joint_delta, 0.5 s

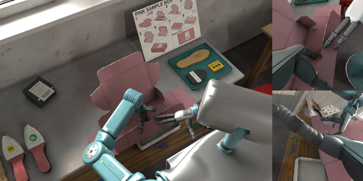R joints 0 30 -19 124 46 -62 -28, 358 -125 789, 9 13 -99, 53 83 16, 96, tips 122 1 31, 27 143 97, 1 161 92. L joints 63 16 -70 86 60 -86 26, 434 29 825, -47 21 -86, -65 58 49, 96, tips 15 12 123, 21 -103 125, 4 -102 125. Torso joints 294. Base. Camera -29 344 1931, 49 -29 -82, -51 -86 0

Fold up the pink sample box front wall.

R515495498489496489510500t500500500i500500500m508488516 L384604494713288604754499t500500500i500497499m499482498 T499 B500500500
